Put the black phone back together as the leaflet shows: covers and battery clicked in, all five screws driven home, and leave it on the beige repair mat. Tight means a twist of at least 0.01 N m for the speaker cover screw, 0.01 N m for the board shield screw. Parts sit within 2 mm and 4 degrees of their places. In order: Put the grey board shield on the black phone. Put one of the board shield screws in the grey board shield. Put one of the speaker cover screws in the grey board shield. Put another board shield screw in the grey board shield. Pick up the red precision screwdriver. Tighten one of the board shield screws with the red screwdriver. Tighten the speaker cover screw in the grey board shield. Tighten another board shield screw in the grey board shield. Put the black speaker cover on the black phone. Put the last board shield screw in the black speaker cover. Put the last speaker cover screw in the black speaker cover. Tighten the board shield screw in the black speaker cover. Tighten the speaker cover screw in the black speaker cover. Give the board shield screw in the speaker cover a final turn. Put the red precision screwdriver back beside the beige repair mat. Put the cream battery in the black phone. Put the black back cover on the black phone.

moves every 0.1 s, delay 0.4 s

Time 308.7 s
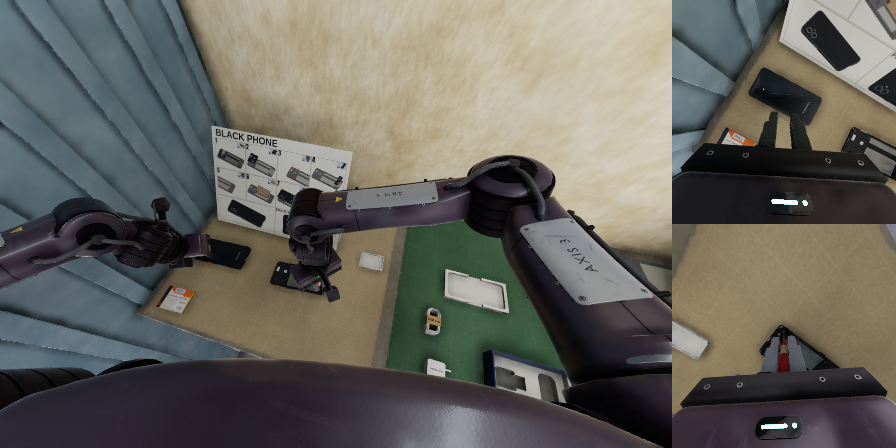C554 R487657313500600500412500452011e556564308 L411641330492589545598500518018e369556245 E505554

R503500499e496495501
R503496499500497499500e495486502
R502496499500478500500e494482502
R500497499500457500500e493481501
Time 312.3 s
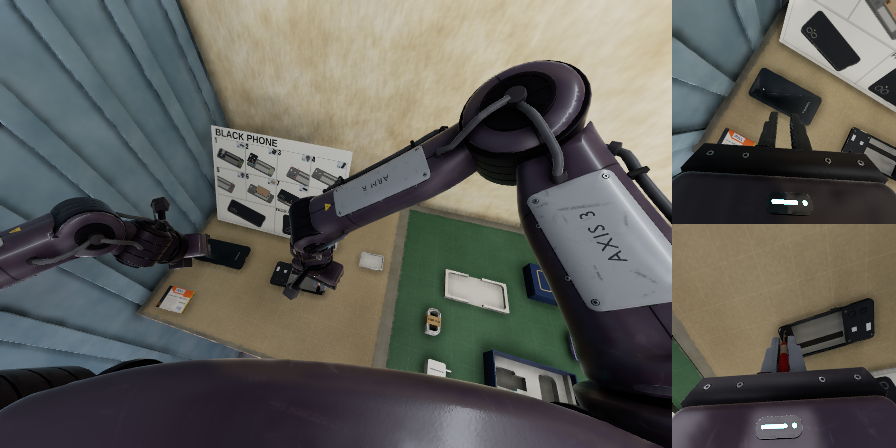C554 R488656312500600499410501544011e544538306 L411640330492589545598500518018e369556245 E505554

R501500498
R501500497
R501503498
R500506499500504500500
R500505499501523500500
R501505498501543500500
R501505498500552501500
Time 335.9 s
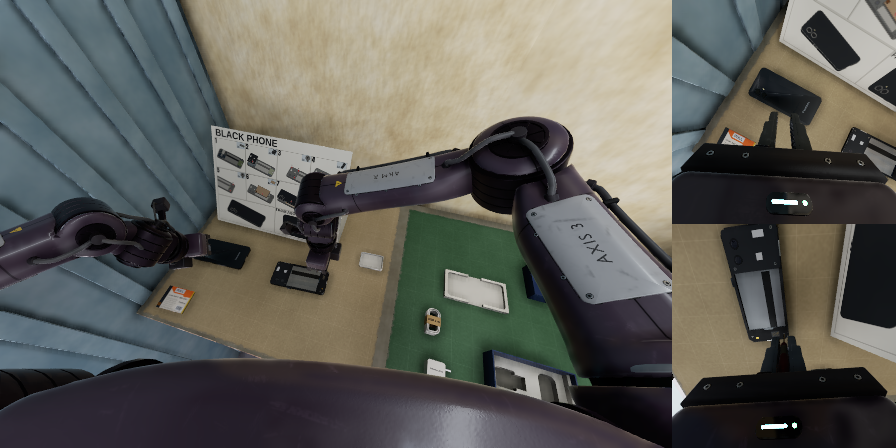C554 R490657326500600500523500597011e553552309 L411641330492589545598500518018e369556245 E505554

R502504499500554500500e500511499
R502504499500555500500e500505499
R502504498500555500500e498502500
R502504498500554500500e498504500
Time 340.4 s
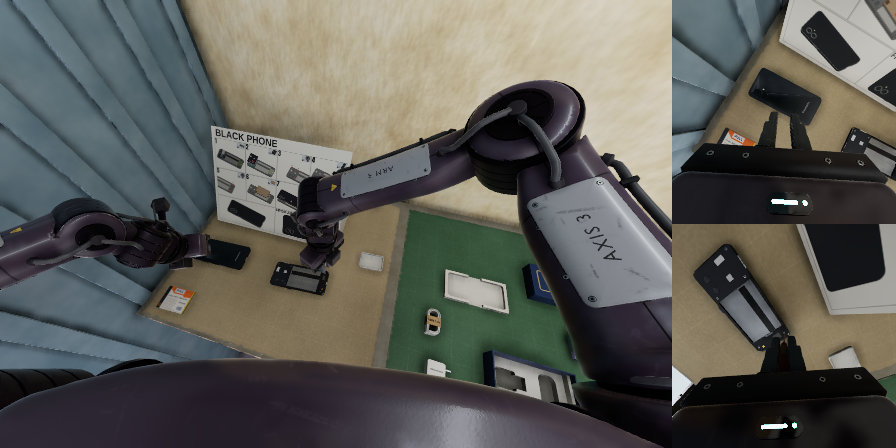C554 R490656326500600501555499583011e548542307 L411641330492589545598500518018e369556245 E505554

R501500499499446500500e498500500
R501499499500450500500
R501500499500470500500
R501500499500490500500
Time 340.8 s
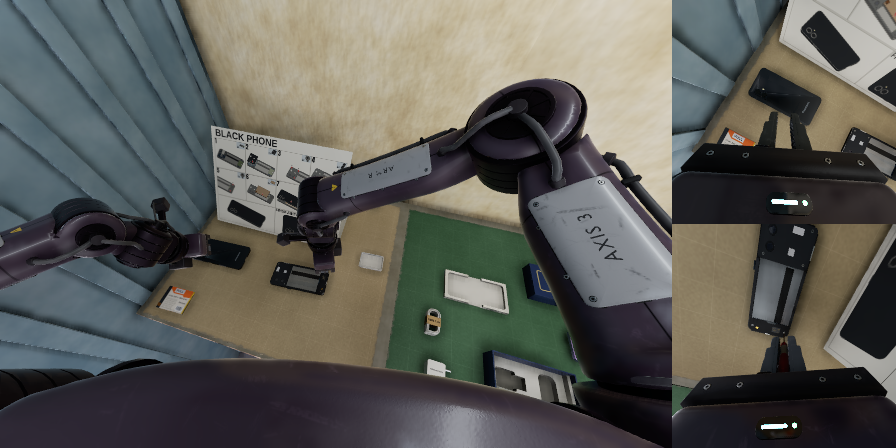C554 R490656326500600500476500597011e548542307 L411641330492589545598500518018e369556245 E505554

hold
hold
hold
hold
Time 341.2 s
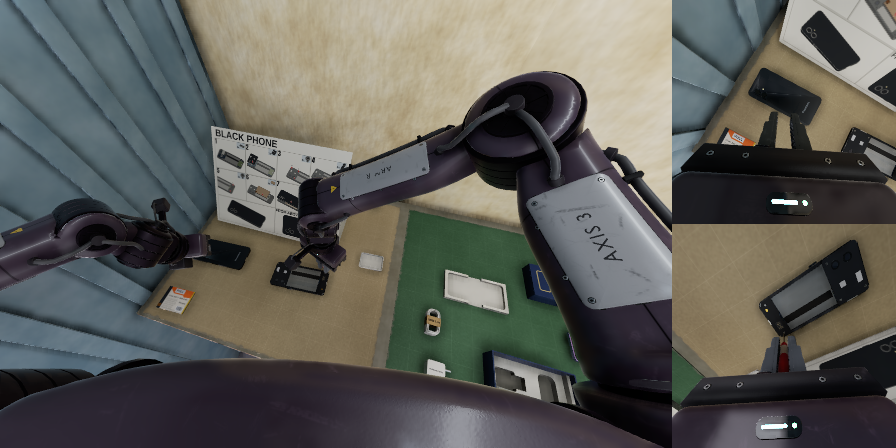C554 R490657325500600500422500563011e546540307 L411641329492589544598500518018e369556245 E505554

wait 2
R501503499
R501505499500503500500e502512502
R501504499500523500500e509521504
R501504499500544501500
R501504499500552501500
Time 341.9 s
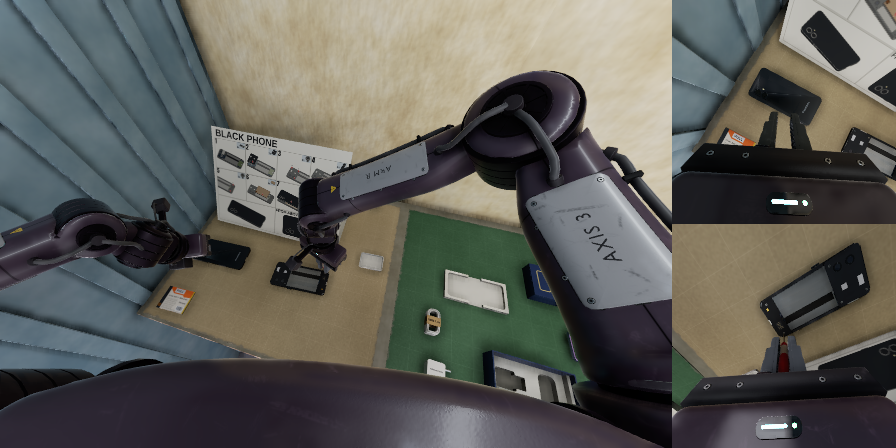C554 R490657326500600500420500560011e546540307 L411641330492589545598500518018e369556245 E505554

R501504499500554500500
R501504499500554500500
R502504499500554500500e505517501
R502504499500554500500e504516500
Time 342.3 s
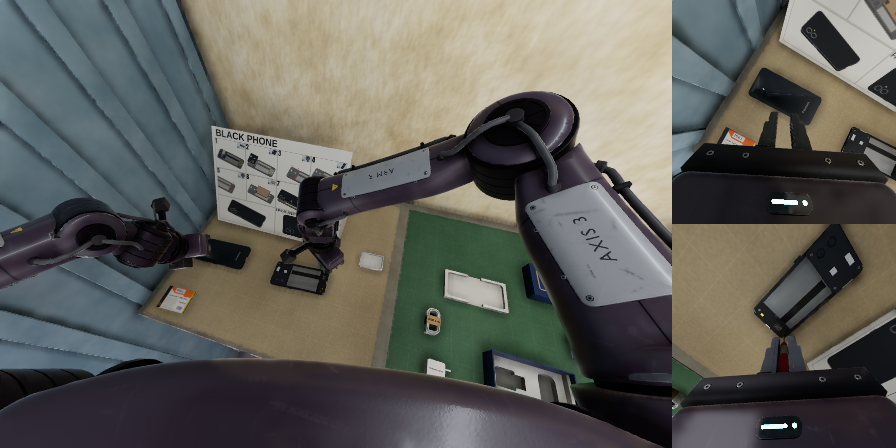C554 R490657326500600500445500583011e550546309 L411641330492589545598500518018e369556245 E505554

R502504499500554500500e504519500
R502504499500555500500e505520499
R502504499500555500500e503517499
R502504499500554500500
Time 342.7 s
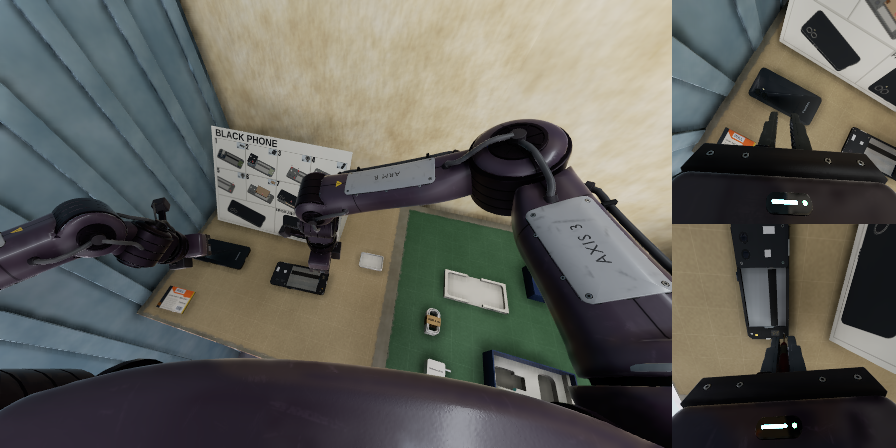C554 R490657326500600500523500597011e553553309 L411641330492589545598500518018e369556245 E505554

R502504499500554500500e503515498
R502504499500555500500e500506499
R502504499500555500500e498502500
R502504498500554500500e499502500
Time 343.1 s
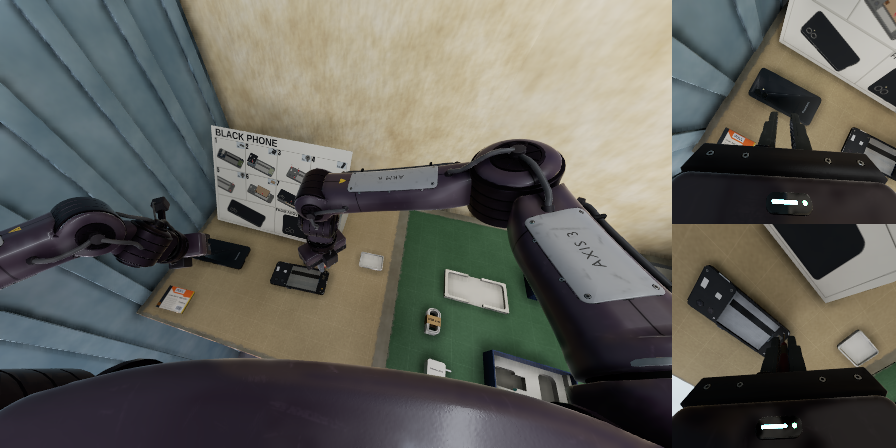C554 R490657326500600500582500557011e555559309 L411640330492589545598500518018e369556245 E505554

R502504498500554500500e498503500
R502504498500554499500e496501500
R501504498500554499500e496500500
R502504498500554500500e498504500
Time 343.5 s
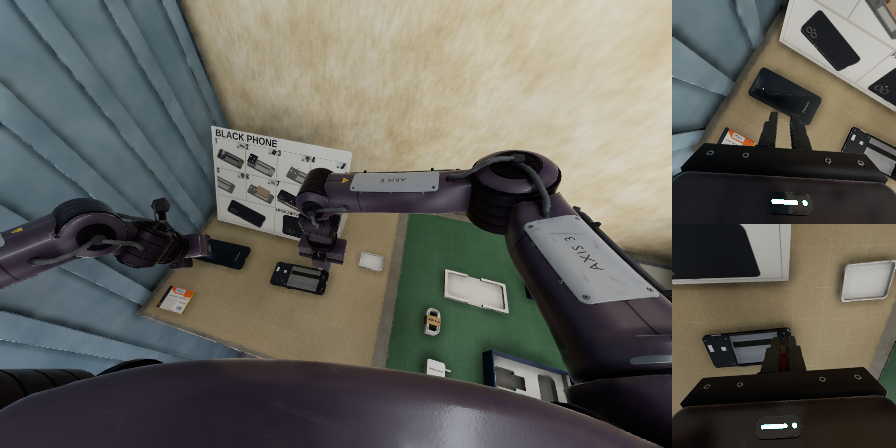C554 R490657326500600499595500468011e556562309 L411641330492589545598500518018e368556245 E505554

R502504498500554500500e501503499
R502504498500554500500e501504499
R501504498500554500500e497503500
R501504499500555500500e497502500
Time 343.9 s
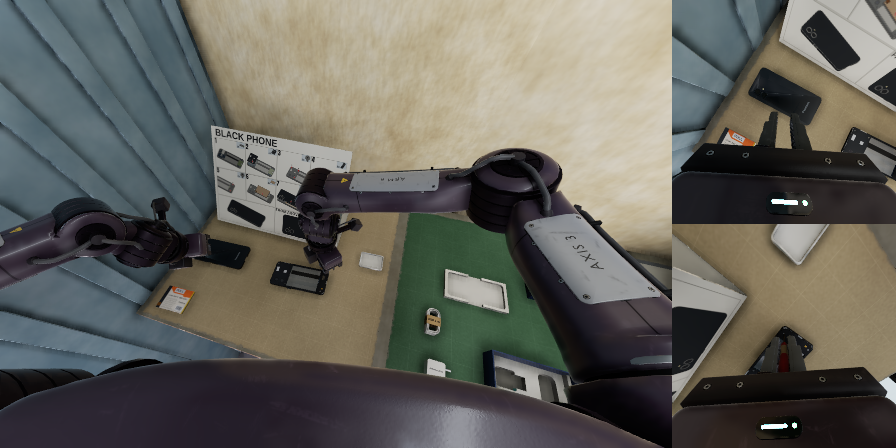C554 R490657326501600500541499409011e556561309 L411640330492589545598500518018e368556245 E505554

R501504499500555500500e497502500
R501504499500554500500e500508499
R501504499500550500500e501514498
R501504499500532501500
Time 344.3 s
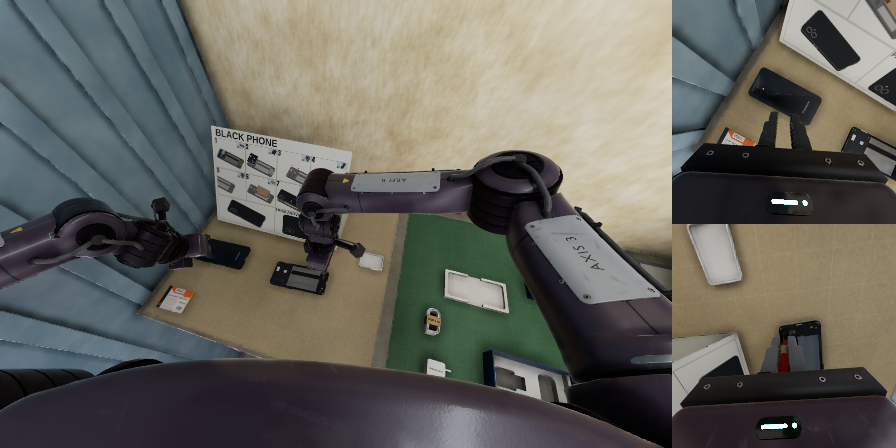C554 R490657326500600500471500404011e557562309 L411641330492589545598500518018e368556245 E505554

hold
R502504499500502500500
hold
R501503499
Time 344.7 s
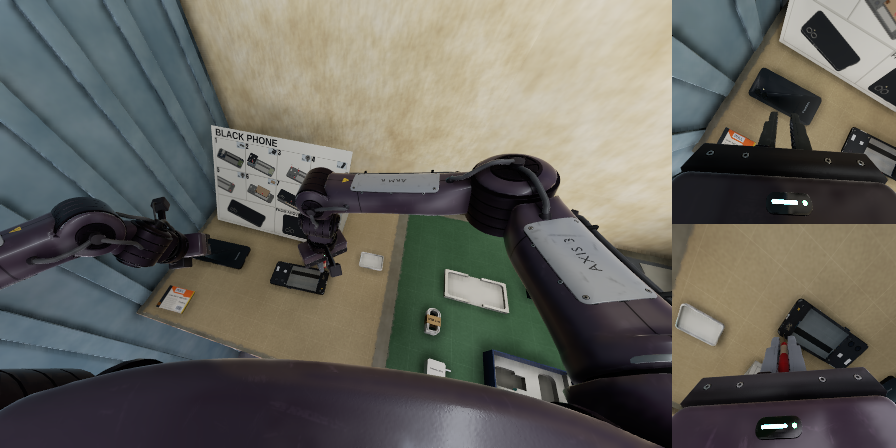C554 R490657326500600500407500464011e557564308 L411640330492589545598500518018e369556245 E505554

R502500499
R501497499500497500500e498493501
R501496499500477500500e496481502
R501497498500457501500e493478503
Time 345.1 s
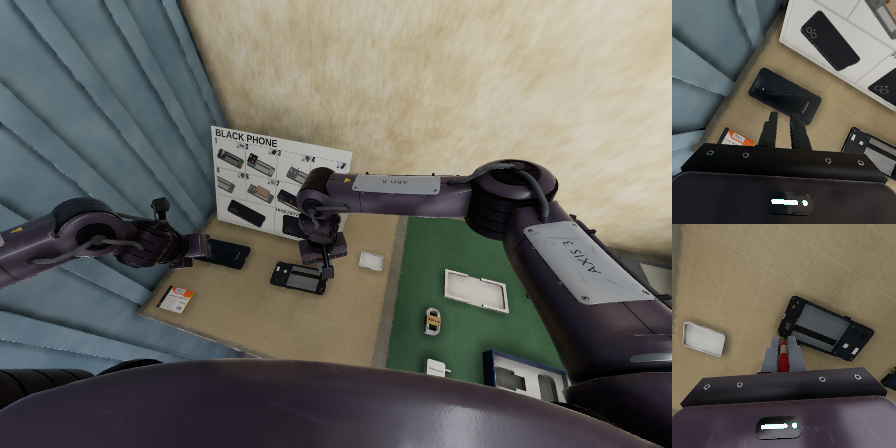C554 R490657326500600499404500473011e557566308 L411641330492589545598500518018e368556245 E505554

R501499498500448501500
R501499499500447500500
R502499500501447500500e491482500
R501499500501447501500e493486500 Le500500502
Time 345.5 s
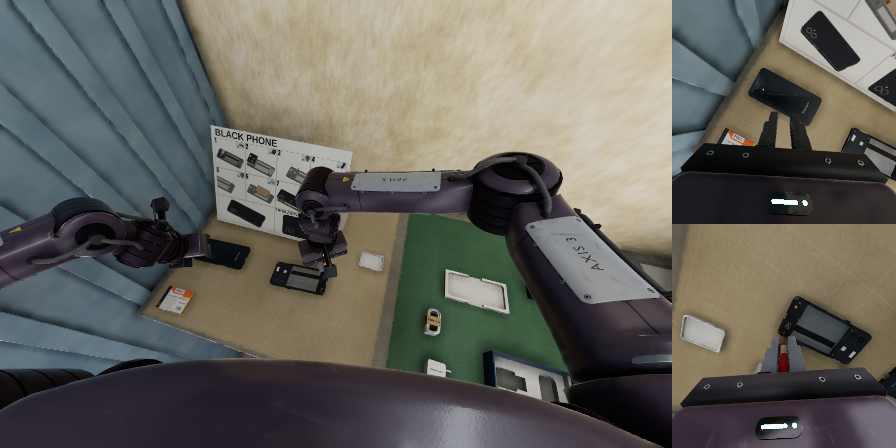C554 R490657326500600499406500467011e557561308 L411640330492589544598500518018e368556245 E505554

R501499499500447500500
R501500499500446500500
R501499500500446500500
R501499499500447500500
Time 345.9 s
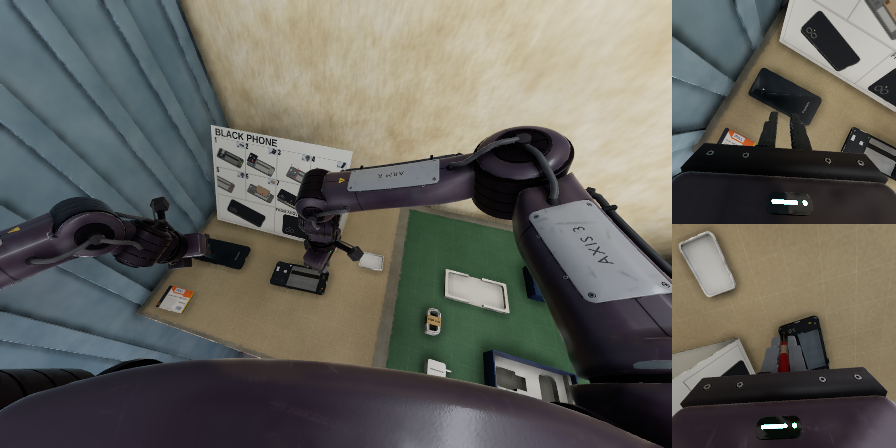C554 R490656326500600500467500406011e554553309 L411640330492589545598500518018e369556245 E505554

R501499499500447500500e486482497
R500499499500447501500
R500499499500447501500e496496499
R501500499500446500500e501505501
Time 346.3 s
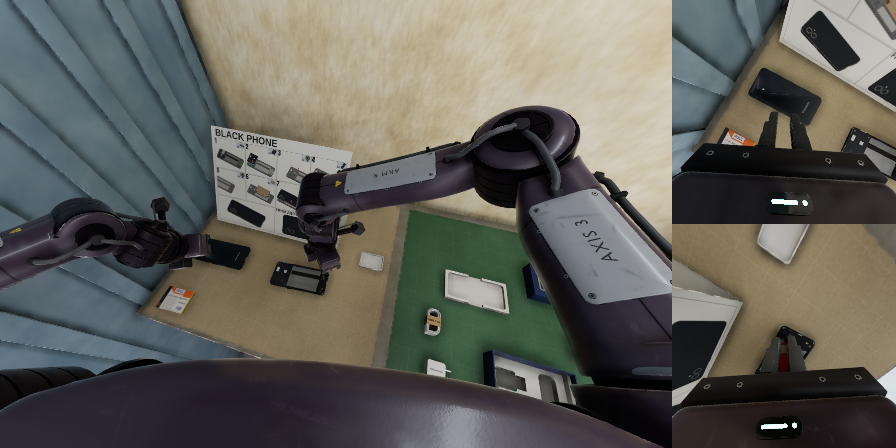C554 R490656326501600499547499412011e551548308 L411640330492589545598500518018e369556245 E505554

R502500500501447500500e498501500
R500499499500447501500e498500500
R500499498500446500500e499501500
R501499498500446500500e499502500
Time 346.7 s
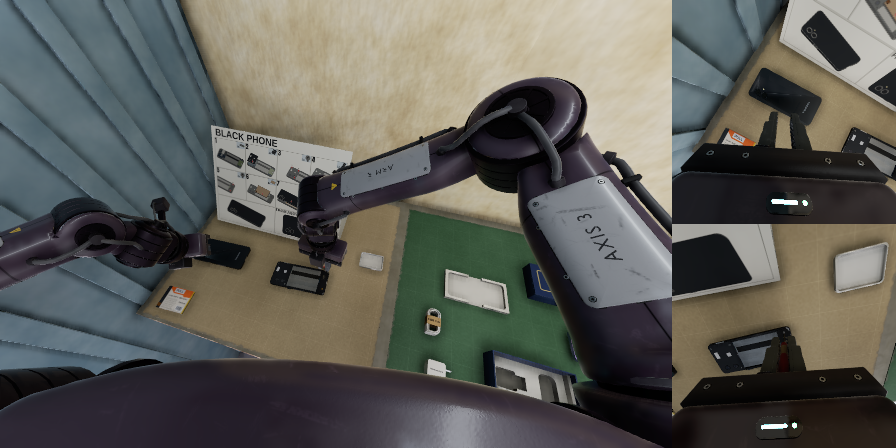C554 R490656326500600500597500475011e548542307 L411640330492589545598500518018e369556245 E505554

R501499498500446500500e498501500
R501499499500447500500e498500500
R501500499500447500500e499501500
R501500498500447501500e499502500
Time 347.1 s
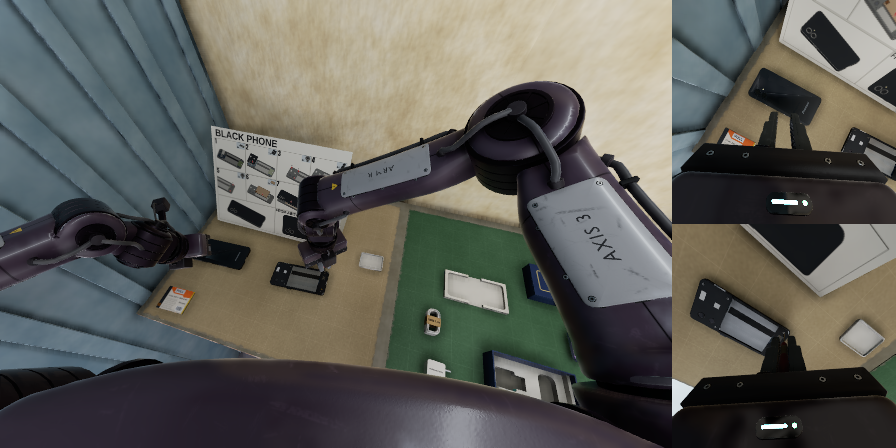C554 R490656326500600500584500554011e548542307 L411641330492589545598500518018e369556245 E505554

R501499498500447501500e499501500
R501499499500446500500e498501500
R501499499500446500500e498501500
R501499498500450500500e495497499
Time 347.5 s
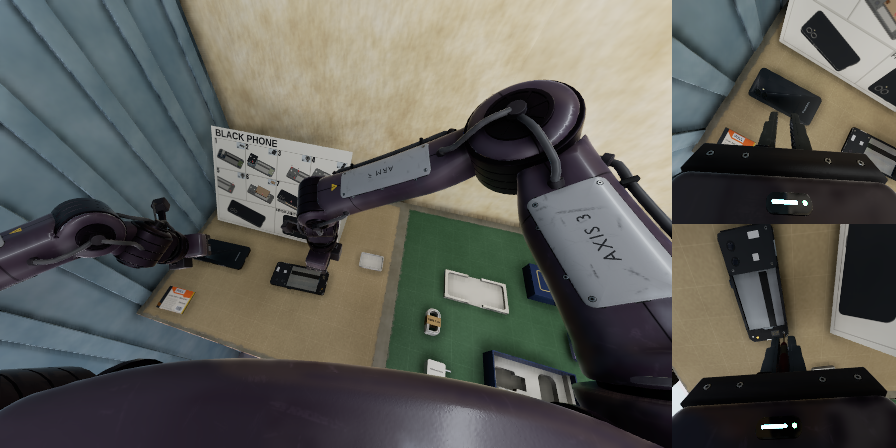C554 R490656326500600500517500599011e548542307 L411641330492589545598500518018e369556245 E505554

R501500499500470500500
R501500499500490500500
R501500499
hold
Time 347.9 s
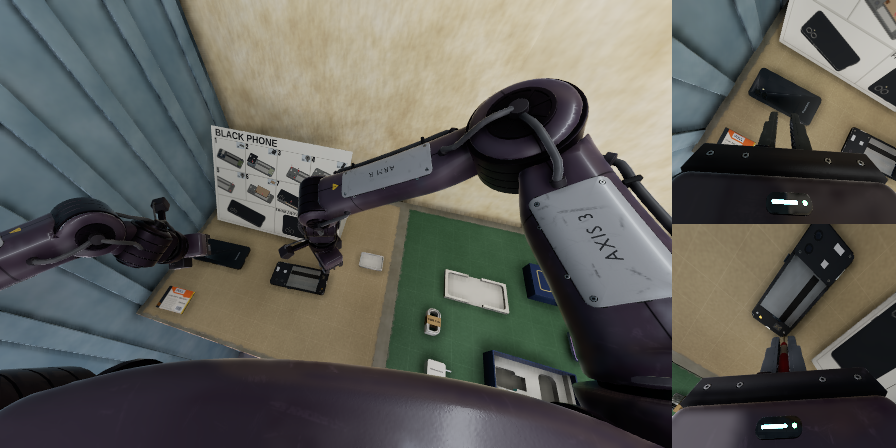C554 R490656326500600500439500579011e548542307 L411640330492589545598500518018e369556245 E505554

hold
hold
R501503499
R500505499500503500500
R500504499500522500500
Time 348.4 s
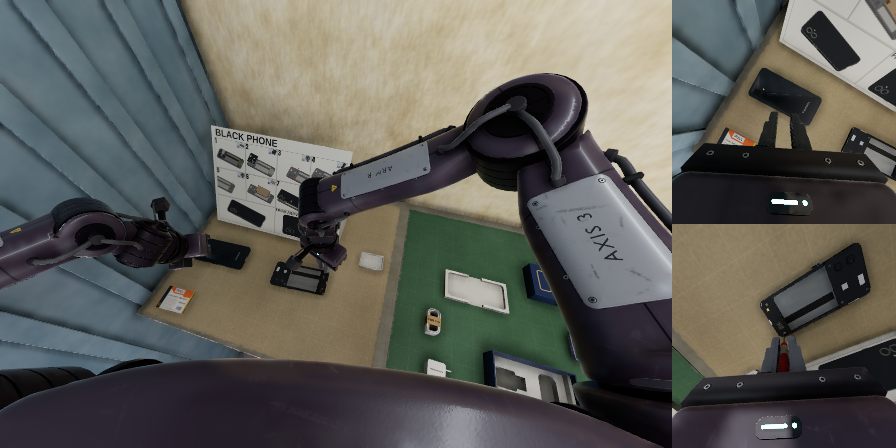C554 R490657326500600500420500560011e547540307 L411641330492589545598500518018e369556245 E505554

R500504499501543500500
R501504499501552501500
R501504499500554501500
R501504500500555501500
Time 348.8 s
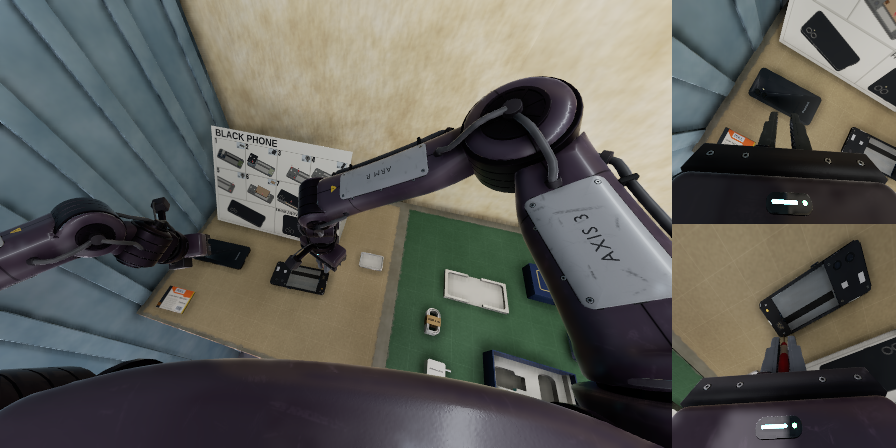C554 R490657326500600500424501565011e546541308 L411640330492589545598500518018e369556245 E505554

R501504500500555500500
R501504499500554500500
R502504499500554500500
R502504499500554500500
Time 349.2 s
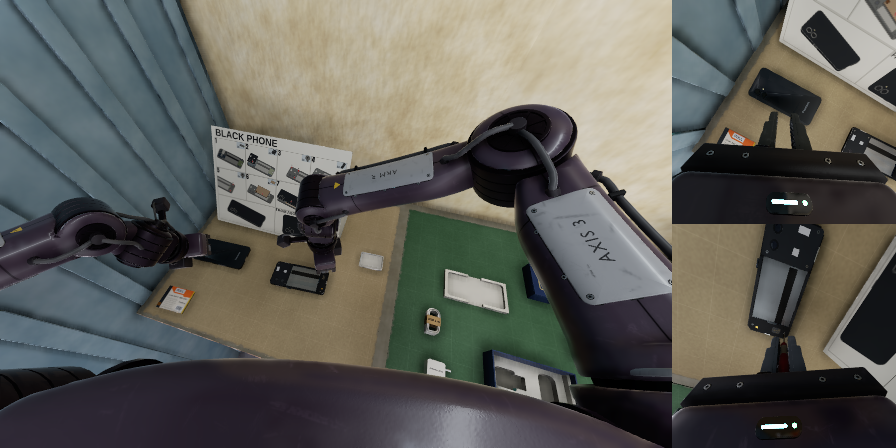C554 R490657326500600500492500600011e551548309 L411641330492589545598500518018e369556245 E505554

R502504499500554500500
R502504499501555500500
R502504499500555500500e501507499
R502504499500554500500e497502500
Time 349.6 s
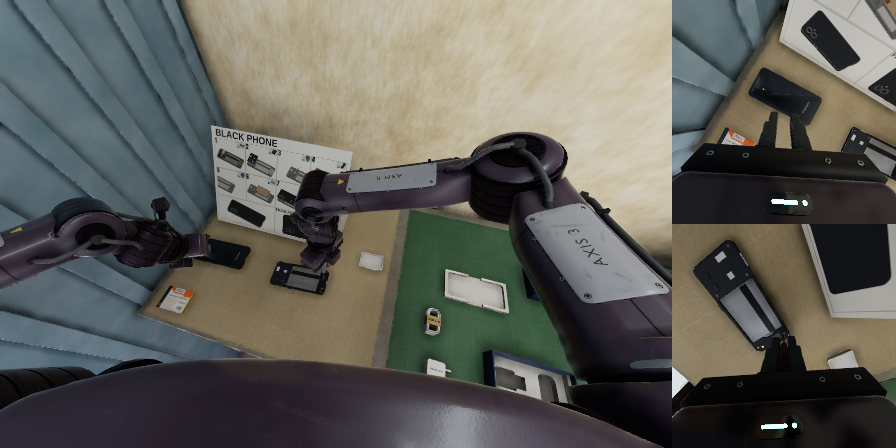C554 R490657326500600500568500573011e554556309 L411641330492589545598500518018e369556245 E505554

R502504498500554499500e499503499
R502504498500554500500e498505500
R502504498500554500500e498503500
R502504498500554500500e497503500
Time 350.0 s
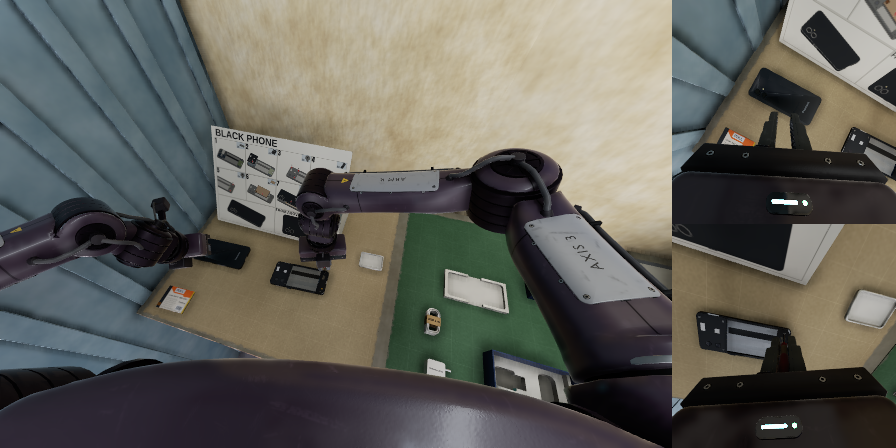C554 R490657326500600500600500509011e556562309 L411640330492589545598500518018e368556245 E505554

R502504498500554500500e497504500
R502504498499554500500e498501500
R502504498499554500500e497503500
R501504498500555500500e497501500
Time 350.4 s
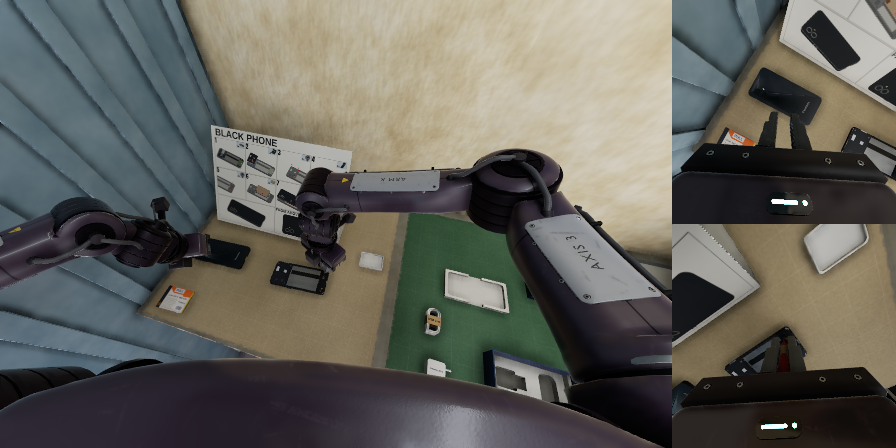C554 R490657326500600500574500433011e557562309 L411640330492589545598500518018e368556245 E505554

R501504498500554500500e500505499
R501504498500554500500e500506499
R501504498500554500500e498501500
R501504498500554500500e498502500
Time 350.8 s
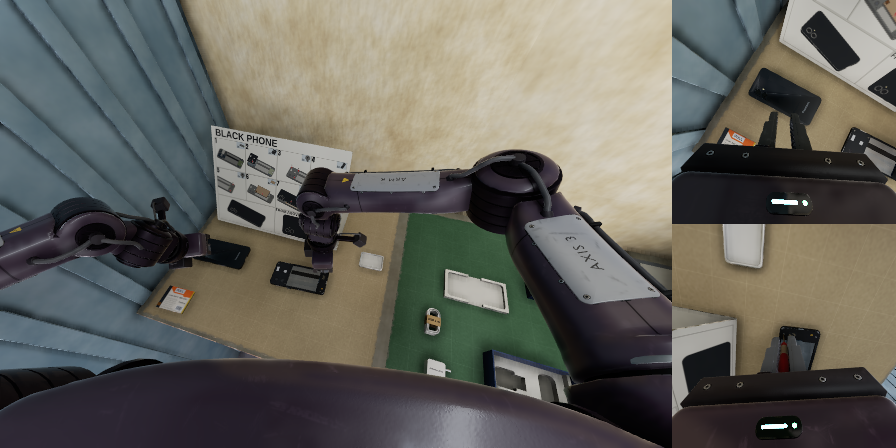C554 R490657326500600499491499400011e557562309 L411640330492589545598500518018e369556245 E505554

R501504498500551500500e499509499
R501504498500532500500
hold
hold
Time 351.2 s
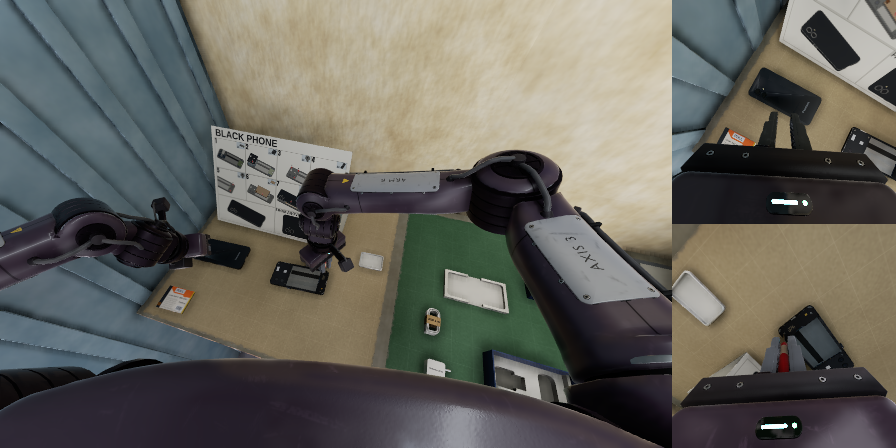C554 R490657326500600500421500439011e557562309 L411641330492589545598500518018e368556245 E505554

hold
R501500499
R501497499500497501500
R501496499500477501500
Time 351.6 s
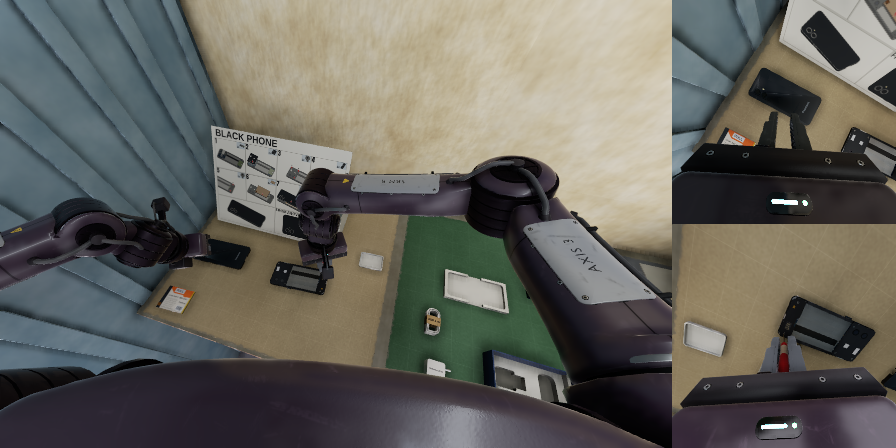C554 R490657326500600500404500473011e557564308 L411641330492589545598500518018e368556245 E505554

R501497498500457500500
R501499498500448500500e492484502
R501499499500447500500
R501499499500447500500
R501499500500446500500
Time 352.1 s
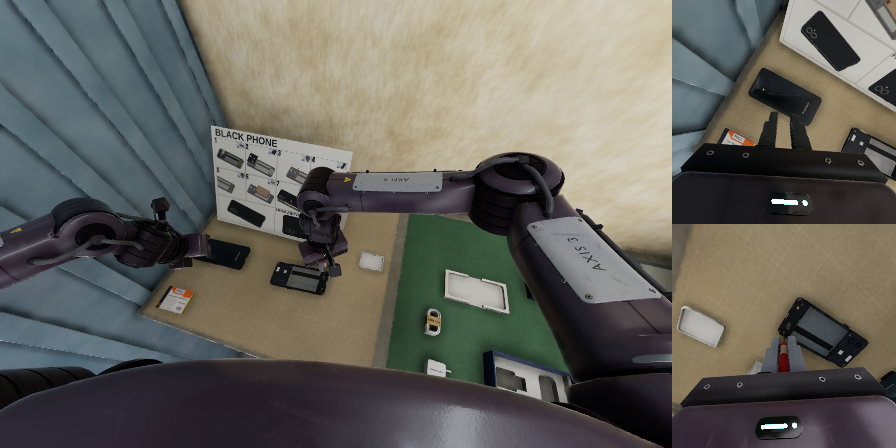C554 R490656326500600500413499451011e558563308 L411641329492589544598500518018e369556244 E505554

R501499500500447500500e491483501
R501499499500447501500
R501499499500447501500e491482499
R501499499501446500500
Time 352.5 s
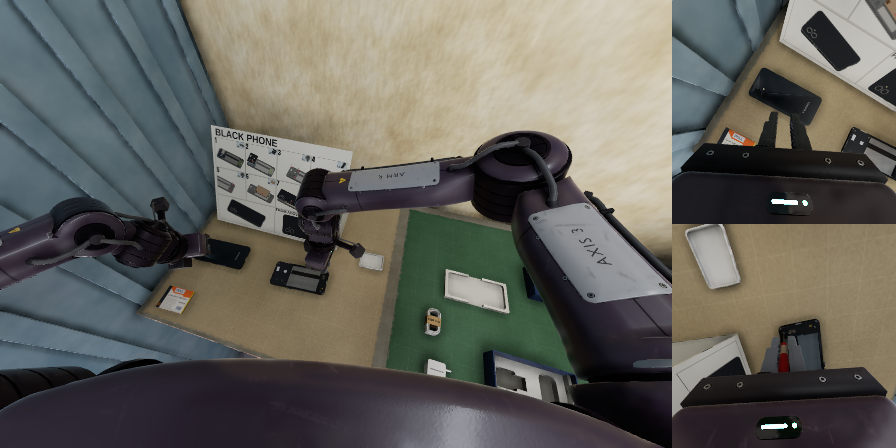C554 R490656326500600499467499406011e555556309 L411640330492589545598500518018e369556244 E505554

R500499499501446500500
R500500499500447500500
R501500499500447500500e492491498
R501499499500447501500e499499500
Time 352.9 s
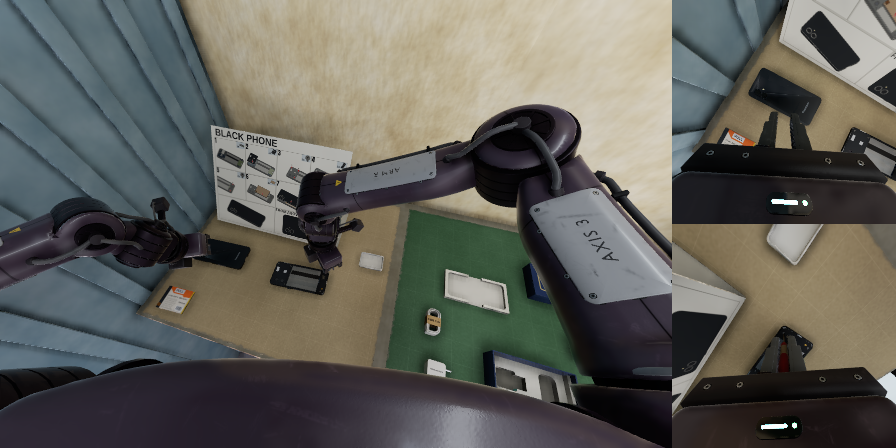C554 R490656326500600499556499417011e552548308 L411640330492589545598500518018e369556244 E505554

R501499499500447501500e499501500
R501500499500447500500e498502500
R500499498500446500500e498502500
R500499498500446500500e498501500
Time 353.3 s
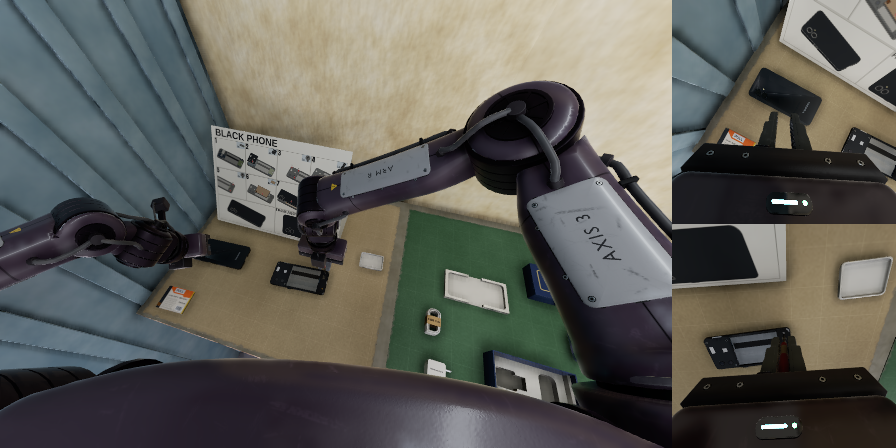C554 R490656326501600500599499485011e548542307 L411641330492589545598500518018e369556245 E505554

R501499498500446500500e499501500
R501499499500447500500e498500500
R501499499500447501500e498500500
R501500499500446501500e499501500
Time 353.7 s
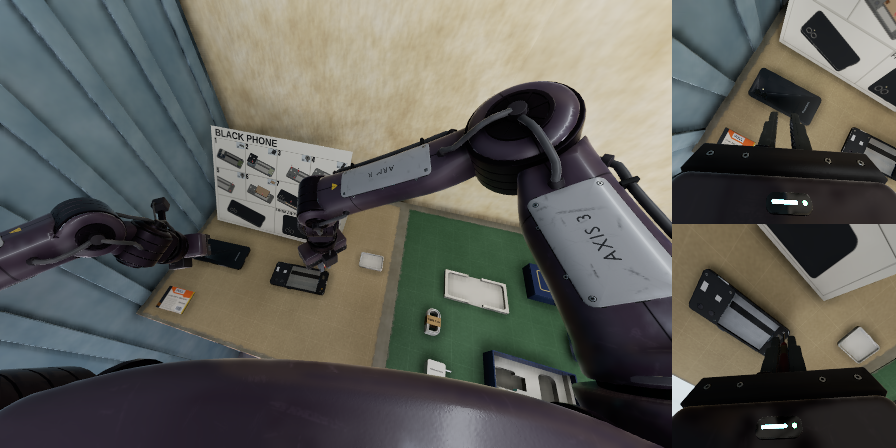C554 R490656326500600500578500563011e548542307 L411640330492589545598500518018e369556245 E505554

R501500499500446500500e496499499
R501499498500447500500e495498499
R501499498500447500500e499500500
R501499499500450500500e498500500
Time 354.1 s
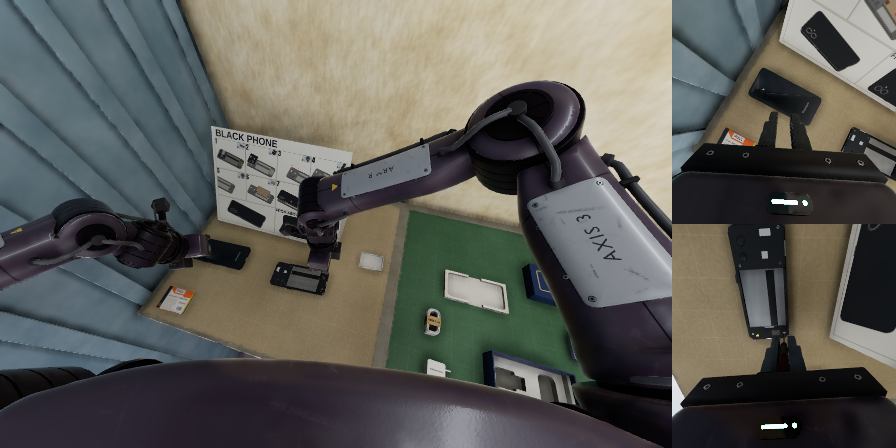C554 R490657326500600500507500600011e548542307 L411641330492589545598500518018e369556245 E505554

R501500499500469500500
R501500500
hold
R501500499
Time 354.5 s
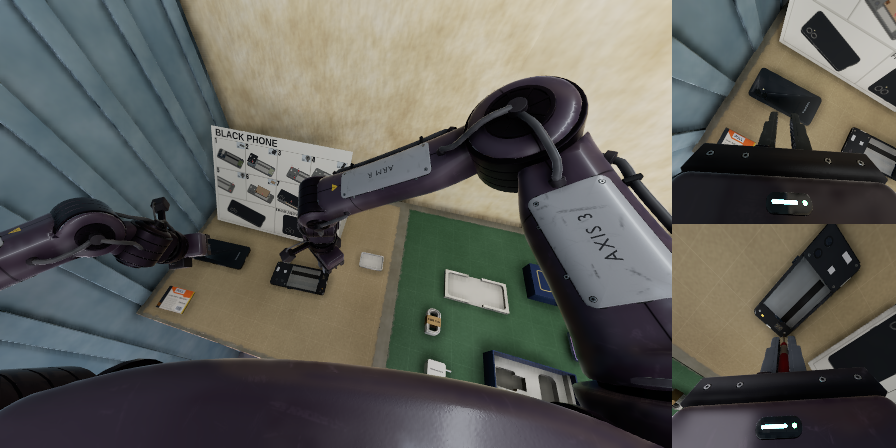C554 R490656325500600500432500573011e547541307 L411640330492589545598500518018e369556245 E505554

hold
hold
hold
R501503499
R501507499500503500500
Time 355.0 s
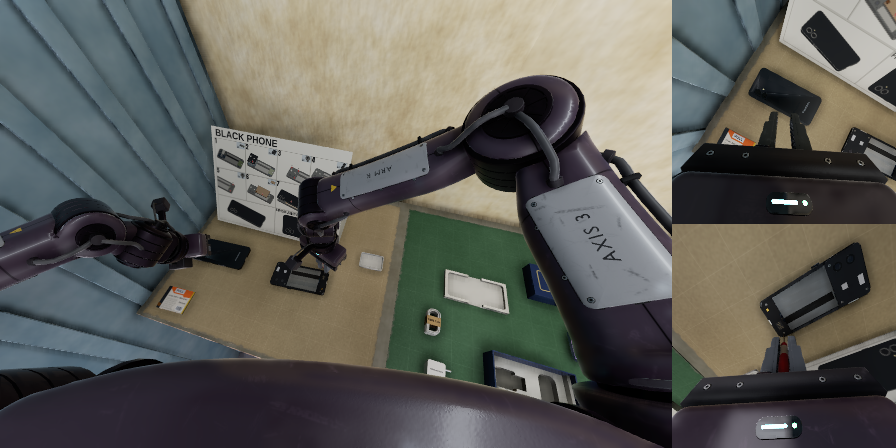C554 R490657326500600500420500560011e547541307 L411641330492589545598500518018e369556245 E505554

R501506499501522500500
R501506499501543500500
R501506499500552501500
R501506500500554501500
R501506500500555501500
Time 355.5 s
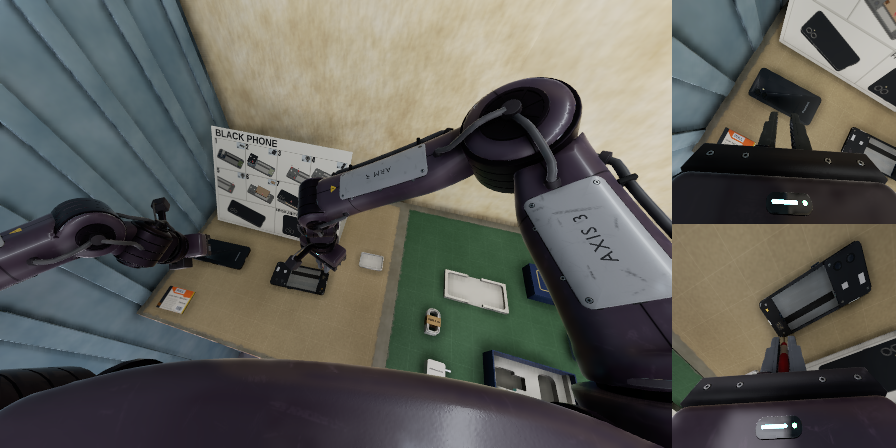C554 R490657326500600499421501562011e546542308 L411641330492589545598500518018e369556245 E505554

R502506499500554500500
R502506499500554500500
R502506499500554500500
R502506499500554500500
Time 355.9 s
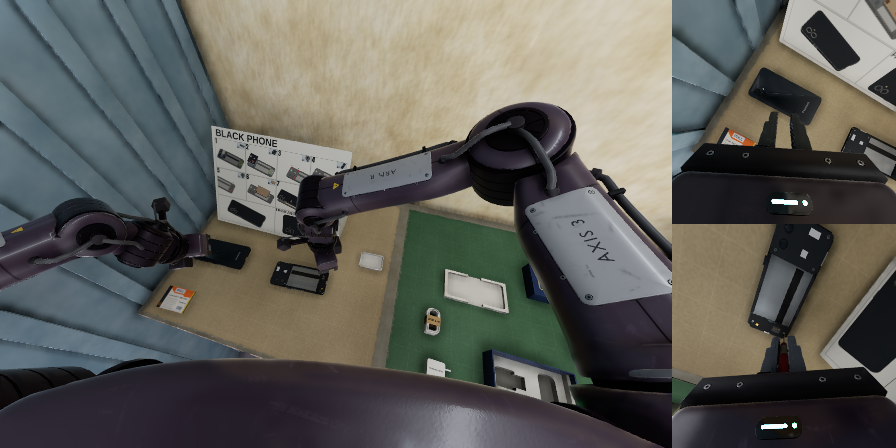C554 R490657326500600500482500598011e551549309 L411641330492589545598500518018e368556245 E505554

R502506499500554500500
R502506498501555500500
R502506498501555500500e501510499
R502506498500554500500e500504499
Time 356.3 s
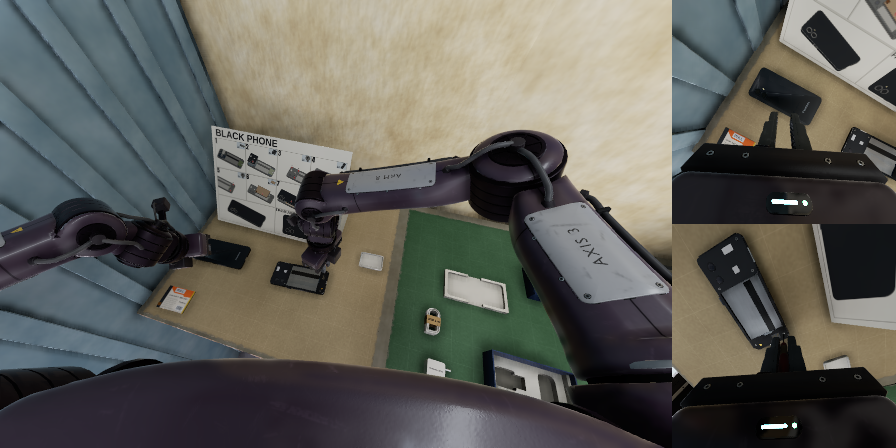C554 R490657327500600500560500580011e554557309 L411641330492589545598500518018e369556245 E505554

R502506498499554500500e497502500
R502506498500554500500e500506499
R502506498500554500500e497505500
R502506498500554500500e497503500
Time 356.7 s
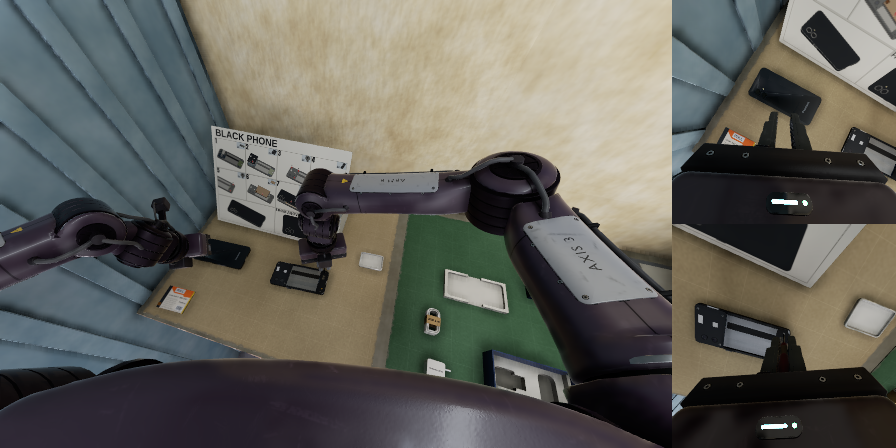C554 R490657326500600501598500519011e556563309 L411641330492589545598500518018e368556245 E505554

R502506498500554500500e497503500
R501506498500554500500e497501500
R501506498499555500500e499504499
R501506498500554500500e497502500
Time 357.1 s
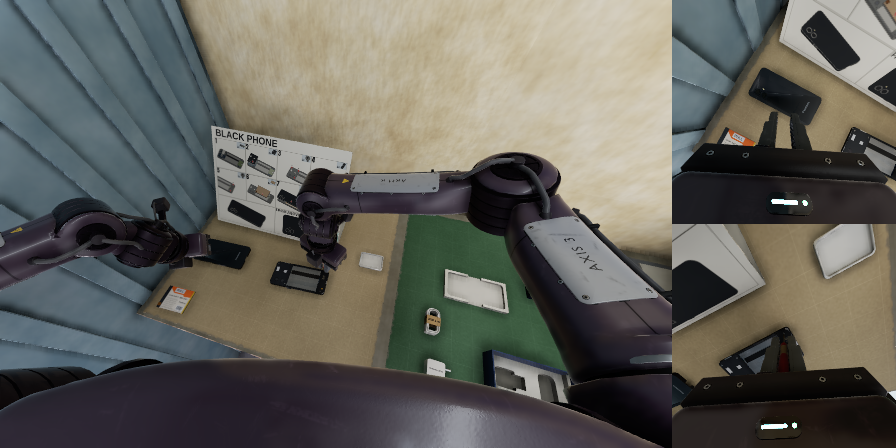C554 R490657326500600500581500441011e557563309 L411641330492589545598500518018e369556245 E505554

R501506498500554500500e500507499
R501506498500554500500e500506499
R501506498500555500500e500503499
R501506498500555500500e497502500
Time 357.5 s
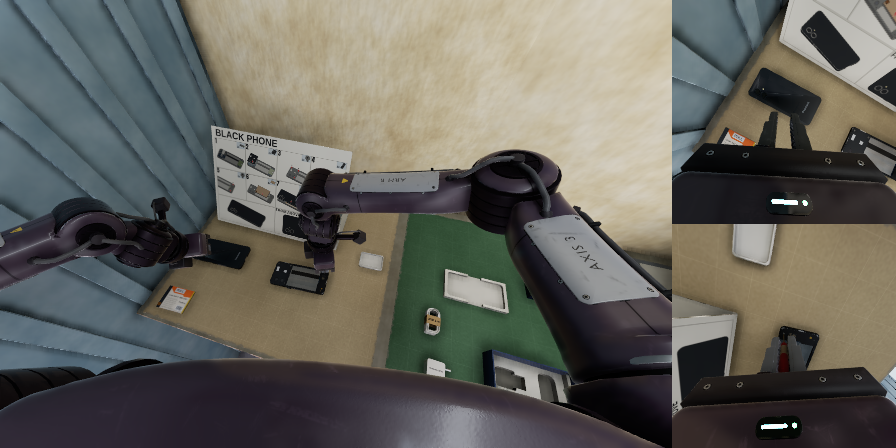C554 R490657326500600500501500400011e556563309 L411641330492589545598500518018e368556245 E505554

R501506498500550500500e499507499
R501506498500531500500e499508499
R501506498499511501500e500506499
hold
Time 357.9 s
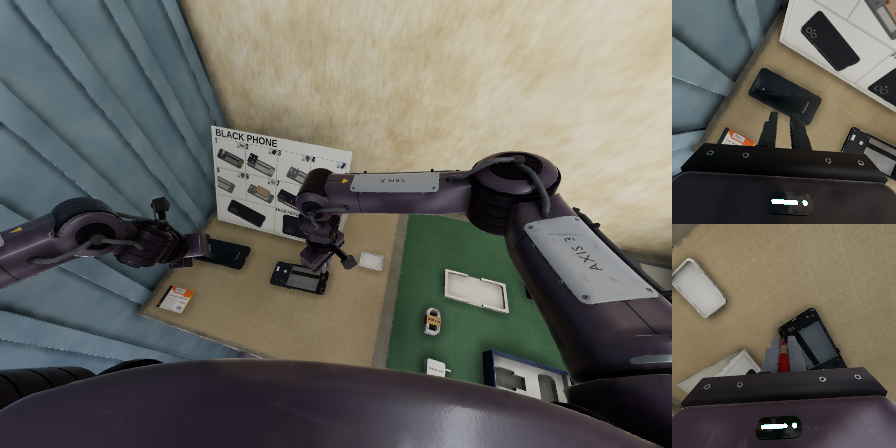C554 R490657326500600500427500431011e557563309 L411641330492589545598500518018e369556245 E505554

R502506498500501500500
hold
hold
R502501498
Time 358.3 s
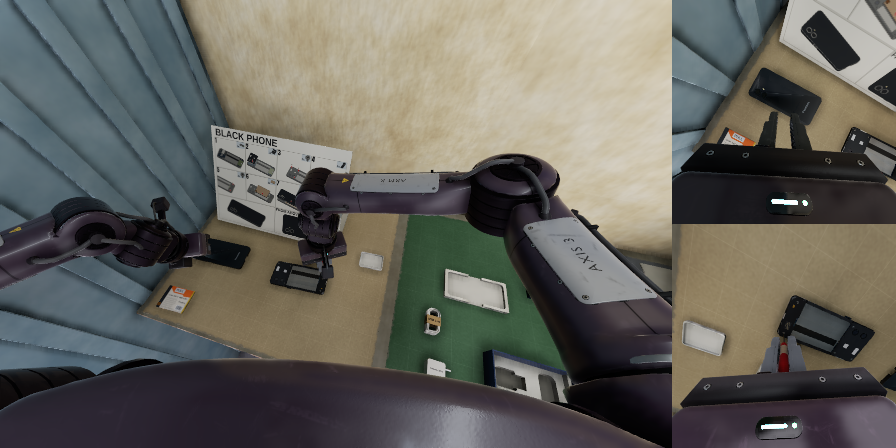C554 R490657326500600500404500473011e557564308 L411640330492589545598500518018e368556245 E505554

R502497498500496500500
R501496498500477500500
R501497498500457500500
R501499498500448500500
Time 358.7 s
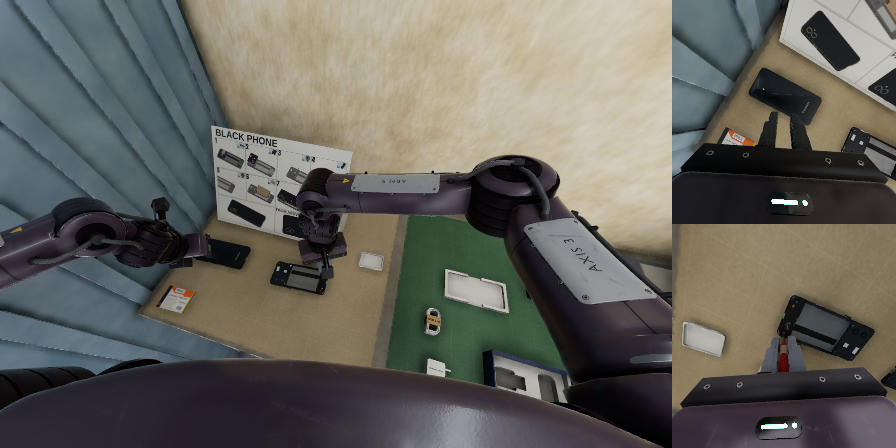C554 R490657326500600500404500474011e557564308 L411641330492589545598500518018e369556245 E505554

R501499498500447500500e493482501
R501499499500447500500
R501499500500446500500
R501499500500446500500
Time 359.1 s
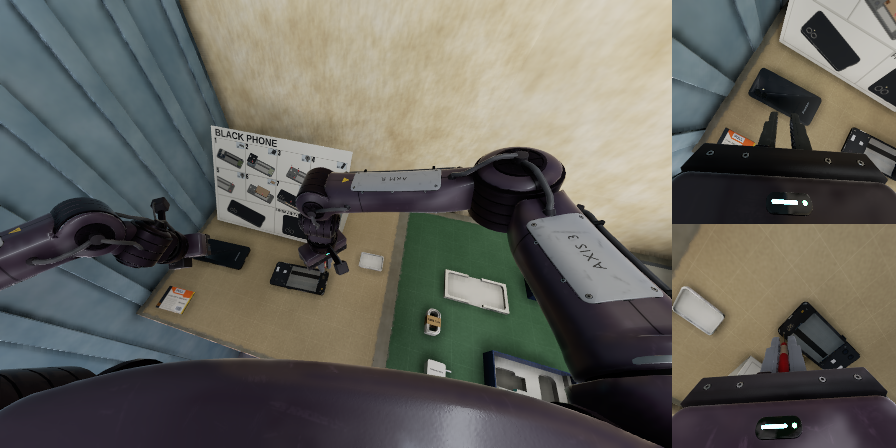C554 R490656325500600500425500434011e557561308 L411640329492589545598500518018e369556244 E505554

R501499499500447501500e490483499
R501500499500447501500
R501500499500446500500
R501499499500447500500e486482497
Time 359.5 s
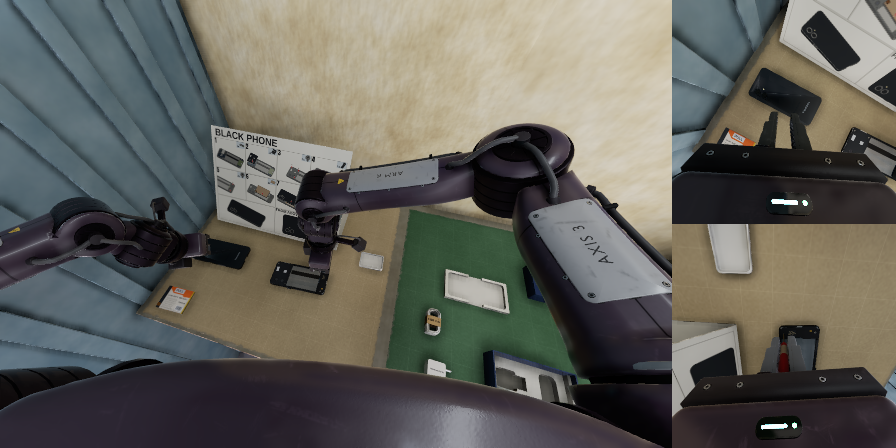C554 R490656326501600500498500400011e554554309 L411640330492589545598500518018e369556244 E505554

R501499500500447500500
R501499499500446500500e493492498
R500499498500450501500e502504501
R502500499500470501500
